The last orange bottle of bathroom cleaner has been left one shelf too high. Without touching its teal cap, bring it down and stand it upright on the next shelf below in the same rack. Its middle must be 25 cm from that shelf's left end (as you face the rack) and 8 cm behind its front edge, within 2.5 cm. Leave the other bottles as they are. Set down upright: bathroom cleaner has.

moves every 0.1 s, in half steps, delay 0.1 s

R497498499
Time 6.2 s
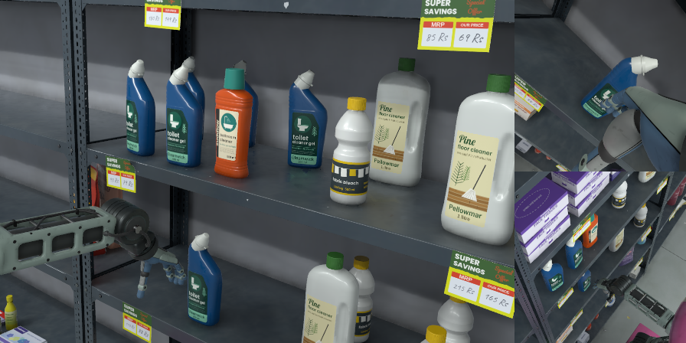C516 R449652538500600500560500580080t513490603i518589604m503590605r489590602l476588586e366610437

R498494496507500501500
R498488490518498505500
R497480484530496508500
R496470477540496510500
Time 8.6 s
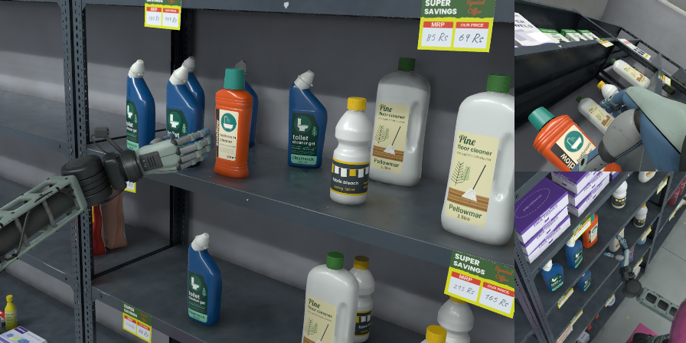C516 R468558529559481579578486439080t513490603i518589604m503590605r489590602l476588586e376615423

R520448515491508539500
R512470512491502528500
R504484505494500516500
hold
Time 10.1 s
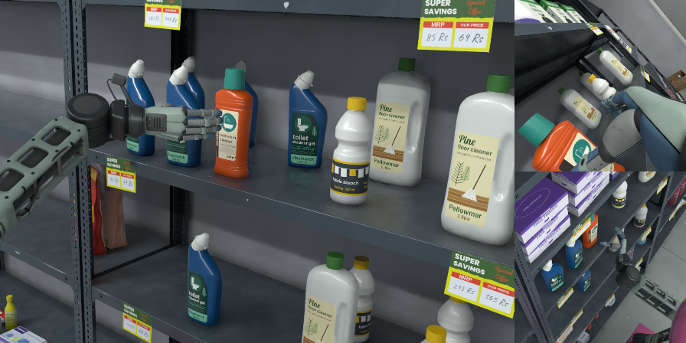C516 R471551531563500577577500437080t513487602i518591603m503592604r489591602l476588586e382610433

Rt498483488i500519487m500516489r500517489l498513489
Rt500488490i500513489r500516488l498514487
Ri500507493m500508493l499510490
Ri500503495r500506495
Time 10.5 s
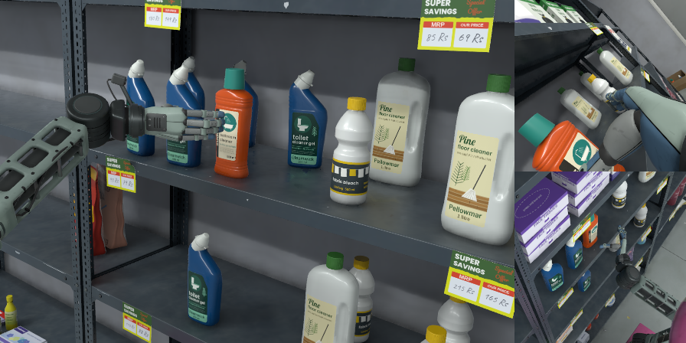C516 R471551531563500577577500437080t512470590i518608592m503608593r489608590l475601575e382610433

Rl499503496
R499498503t500503503i500494505m500494505r500495504l501495505
R510498517t500510508i500488509m500488509r500488509
R525498535t500511509l501495505
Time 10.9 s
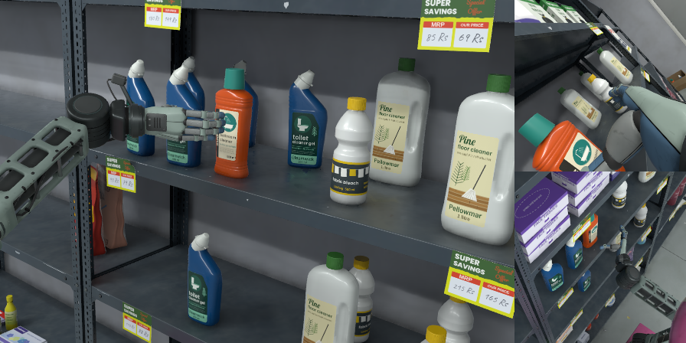C516 R472551533563500577577500437080t512472593i518605594m503605595r489606592l476598578e382609434

R538500553t500510506i500496502m500498500r500495504l500499500
R546500562t500497498i500498502m500498502r500498502l500499500
R549500568500498500500t500498498i500499501
R544498561t500499499
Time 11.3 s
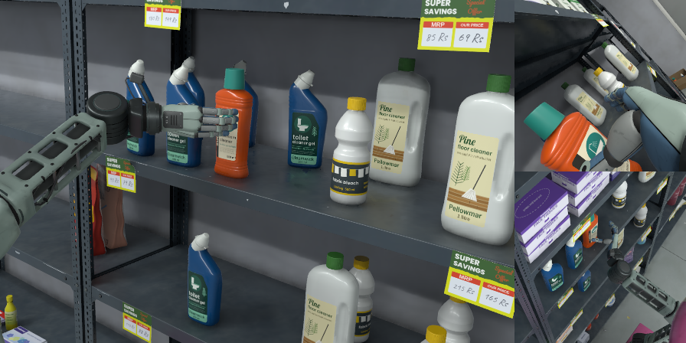C516 R481551544563500577577500437080t512478597i518600598m503601599r489600597l477594581e387604447

R532500547r500499500
R522498529t500503502m500499500
R510496513t500511505i500493503m500495501
R502498504t501524508i500486505m500492502
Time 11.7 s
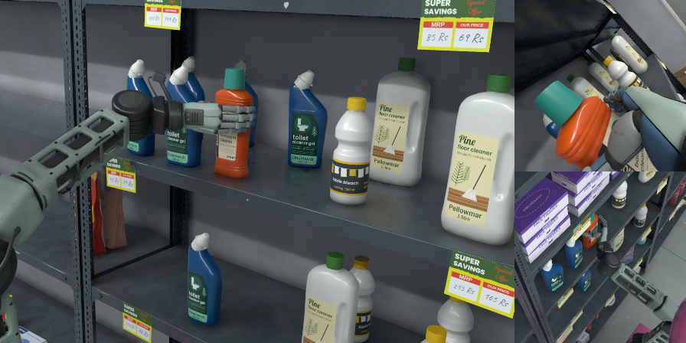C516 R488551553563500578578500437080t512481599i517597600m503598601r489599597l477593582e389602455

Rt500499500i500501500m500501500l499503498
Rt500493497i500506497
Rt500487495i500509496
Rt500499500i500496503m500495503r500495503l500490507
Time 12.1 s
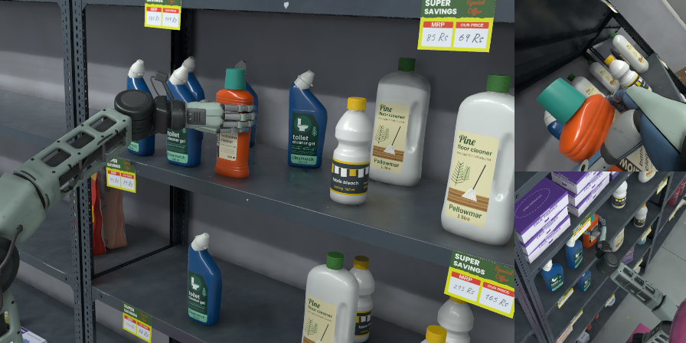C516 R488551553563500578578500437080t513482599i517597600m503598601r489599597l476596580e389602455

Rt500510505i500489506m500488505r500488505l500490507
Rt500511505i500486505m500487504r500488504l500490507
Rt500511504i500488503m500488502r500489502
Rt500506502i500498501m500502500r500496501
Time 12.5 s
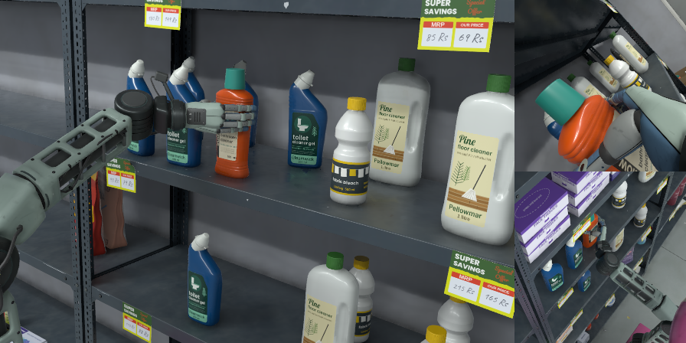C516 R488551553563500578578500437080t512489603i517587604m503585605r490586602l476585588e389602454

Rt500517503i500495502m500501500
Rt501529503i500488503m500498500
Rt501530502i500482504m500494500
R497494499t501530502i499476504m500489501r500494501l501499500
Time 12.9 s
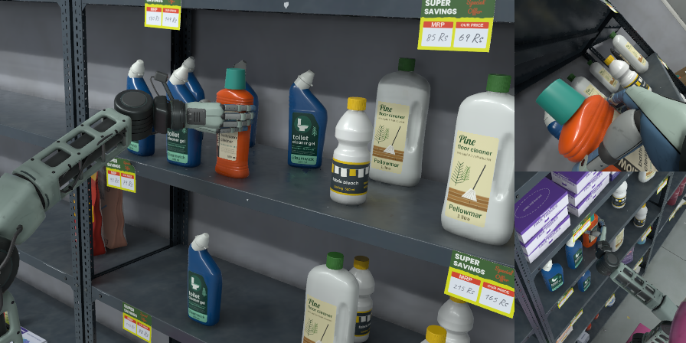C516 R488552553563500578578500437080t512494604i518589604m503587605r489586602l476584588e389602454

R493482494t501530502r500493501l501497502
R487472486
R474470468t504532502i500480503m501492500
R461478448
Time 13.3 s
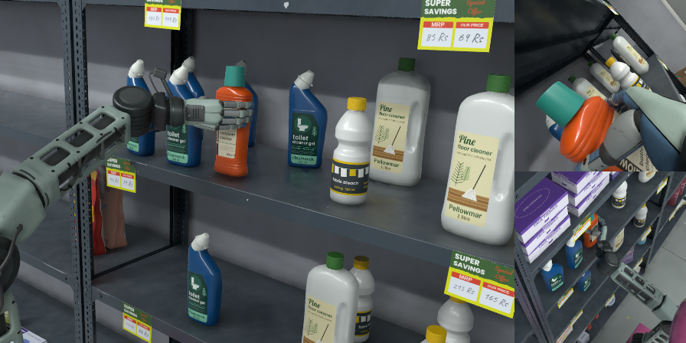C516 R486548551563500578578500437079t510493604i517586605m503584606r489584602l477582589e389602453

R445486428t505533502l499501499
R436494417
R433504421i500482502l499504498
R432518432i500482503l500507496
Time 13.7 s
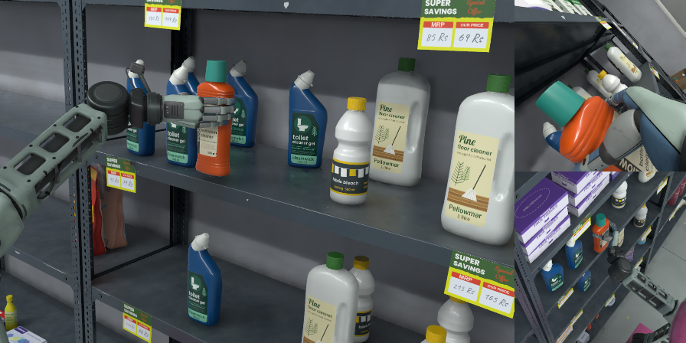C516 R473547534563500578578500437079t511493604i517585605m503584605r489584602l476583588e384608436

R438540460
R445558486
R451576509
R456588524500498500500
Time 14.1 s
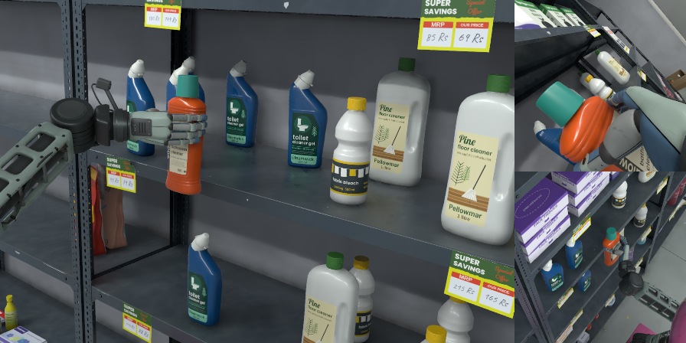C516 R462557529563500578578500437079t511494604i517586605m503585605r489584602l476589584e377614425

R457594531t505531502m500492501
R459592530
R459590530e487510486
R457592531498498501500
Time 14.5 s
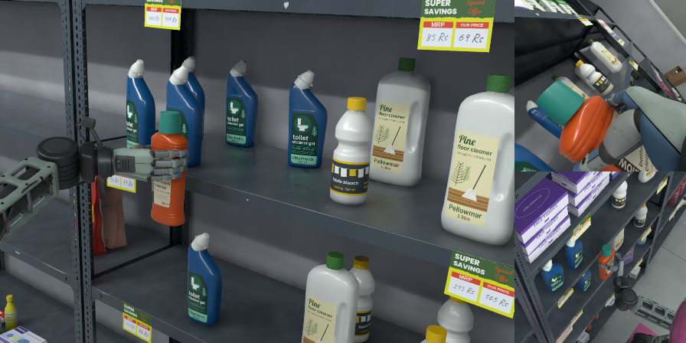C516 R452581536562500578578500438079t512493604i517586605m502584606r489584602l476589584e372617422

R457592531
R459590530500498500500
R459592530
R459592530501498502500
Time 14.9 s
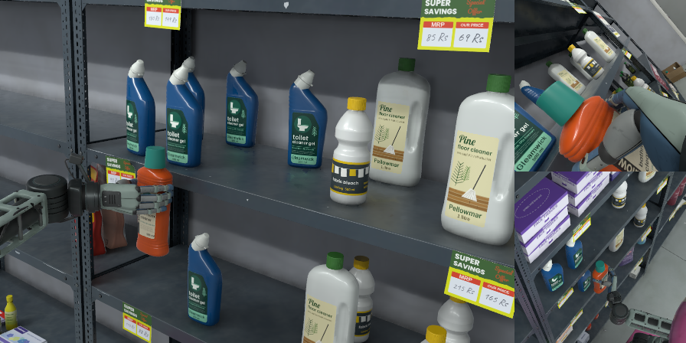C516 R443601542561499579579500439079t513493604i517586605m502584606r489584602l476589584e369617421

R459592530t502532502
R459592530498498501500
R459592530e506486523
R458590528500498500500
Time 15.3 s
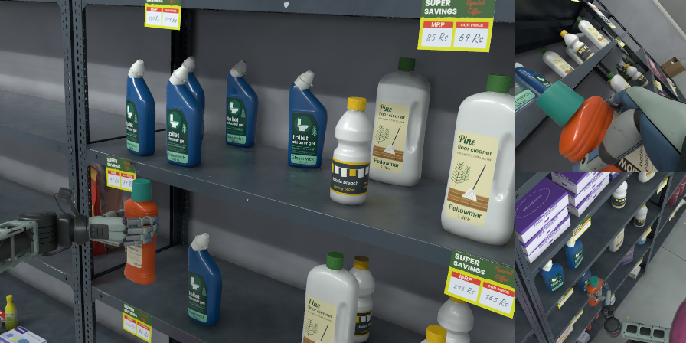C516 R436620548560500580580500440079t511493604i517586605m502584606r489584602l476589584e368615425

R461584529
R467572524
R475556518
R483534510
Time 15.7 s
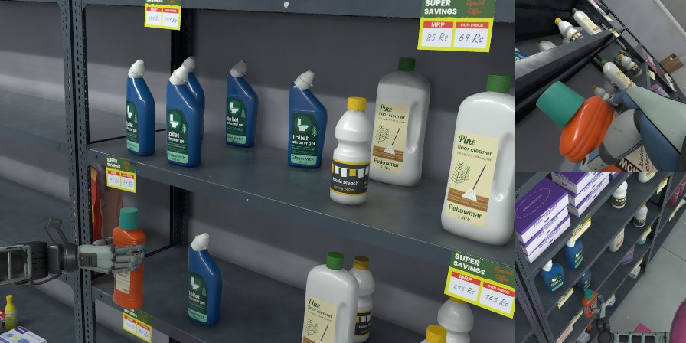C516 R427639554560500580580500440079t511493604i517586605m502584606r489584602l476589584e369611433

R492514506
hold
hold
R500496500t504531503i501482503
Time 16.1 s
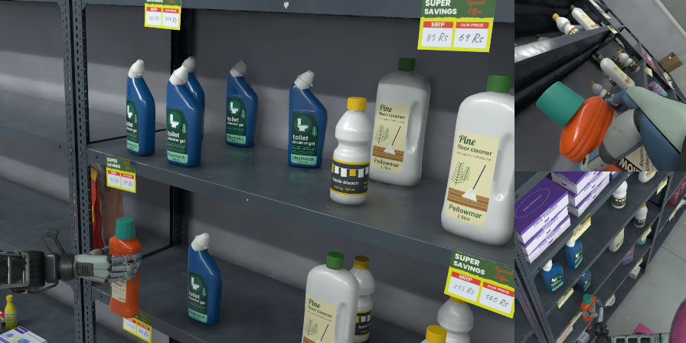C516 R426641555560500580580500440079t511493604i517586605m502584606r489584602l476589584e369610435

R508498512
R520500528
R532502545502500499500
R542504558504500498500
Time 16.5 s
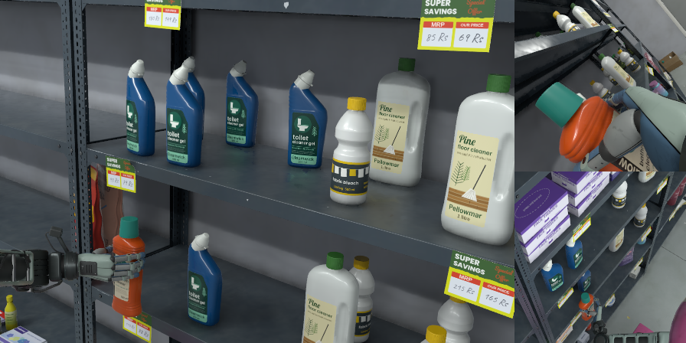C516 R430641559560500580580500440080t511493604i517586605m502584606r489584602l476589584e371607443

R548504566504500498500
R549504568503500497500
R550506565
R545510561502500499500
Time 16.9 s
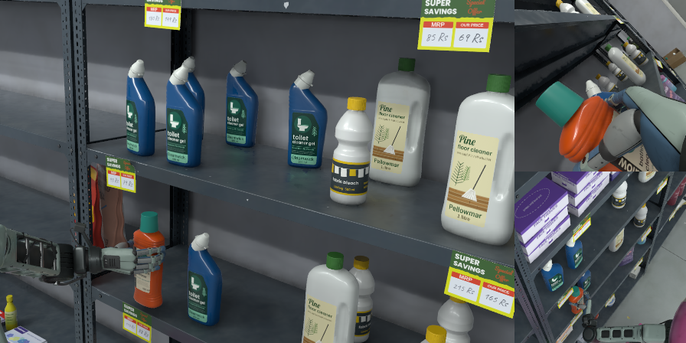C516 R442643576560497580580500440080t511493604i517586605m502584606r489584602l476589584e379601462

R534516546t504531503i500482503m501492501r500495501
R520520530
R508518514
R501514502
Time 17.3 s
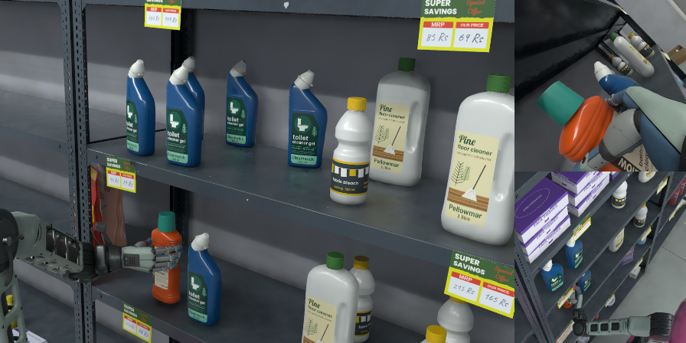C516 R447648583560496580580500440080t512493604i517586605m503584606r489584603l476589584e384600473

hold
hold
hold
R497500499t503523503i500487502m501494500r500497500
Rt501507502i500496501m500498500r500499500
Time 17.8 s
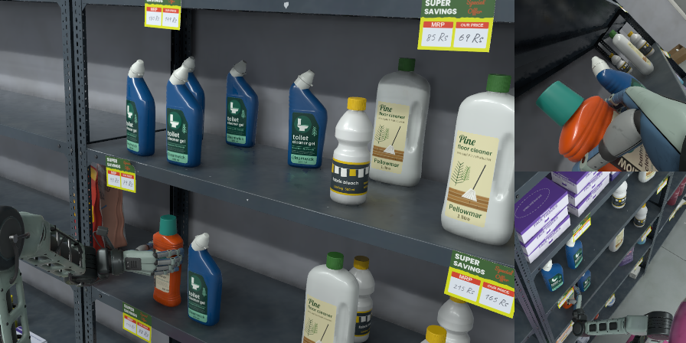C516 R447649583560496580580500440080t513492604i517586605m503584606r489584603l476589584e385600474

R499498498t500499500i500501500m500501500r500501500l500501499
Rt499498499i500502499m500502500r500502500l500502498
Rt499499500i500502500m500504500r500503500l500504497
Rt500499499i500502499m500504499r500504500l500505497
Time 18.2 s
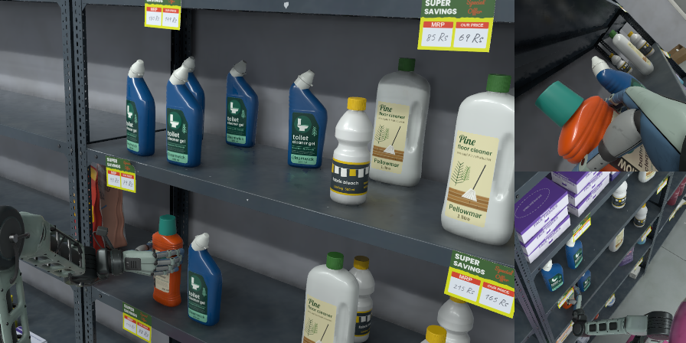C516 R447649583560496580580500440080t512488602i517589604m503586606r489586602l476590583e384600474

Rt501491495i500511494m500512494r500512495l499510492
Rt500490494i500510494l500506495
Rt500493496i500507496r501509495l500502498
Rl501498502
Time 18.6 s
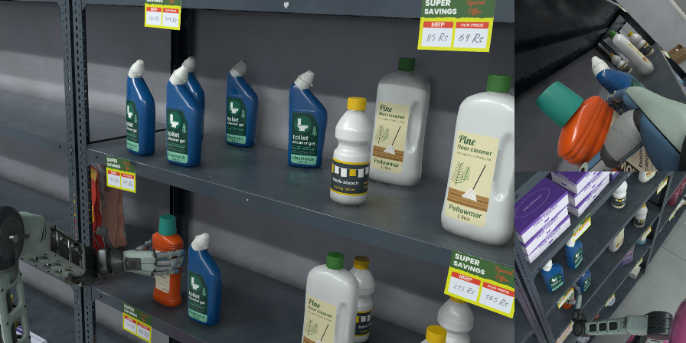C516 R447649583560496580580500440080t512479598i517599599m503598600r489597598l476599577e384600474

R496498495
R485496481l500498502
R472494462
R456492443
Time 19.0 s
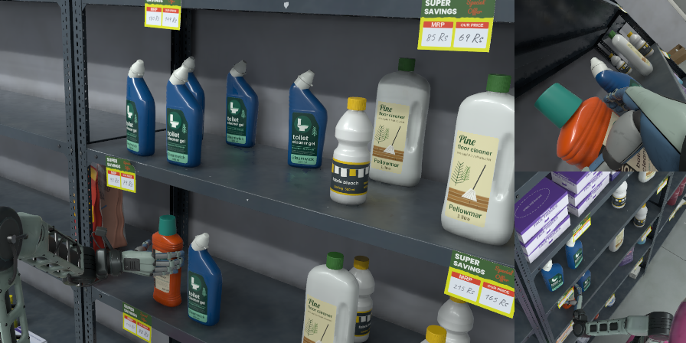C516 R444649579560496580580500440080t512480598i517599599m503599600r490599597l476597579e382600469

R445488428
R440486422
R444486426
R456488441e479524421
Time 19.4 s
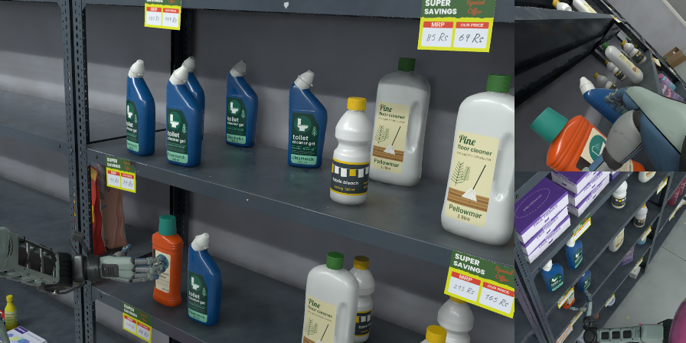C516 R434647565560496580580500440080t512480598i517599599m503599600r490599597l476596579e373605449

R471492461
R485496481
R495496494
hold
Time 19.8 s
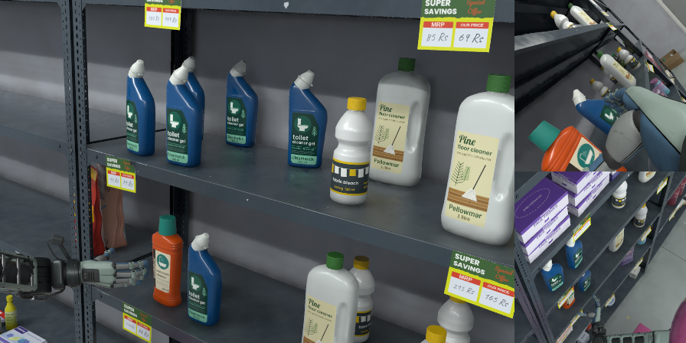C516 R428645558560496580580500440080t512480598i517599599m503599600r490599597l476596579e372607442

hold
hold
hold
hold
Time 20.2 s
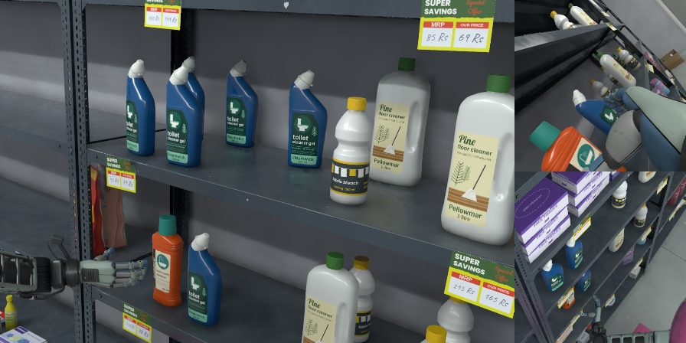C516 R428645558560496580580500440080t512480598i517599599m503599600r490599597l476596579e372607442

hold
hold
hold
hold
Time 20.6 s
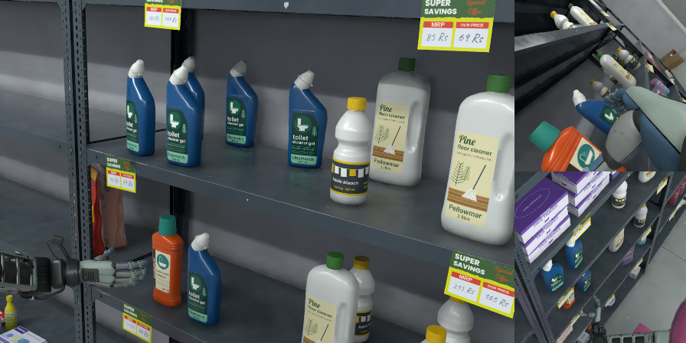C516 R428645558560496580580500440080t512480598i517599599m503599600r490599597l476596579e372607442

done
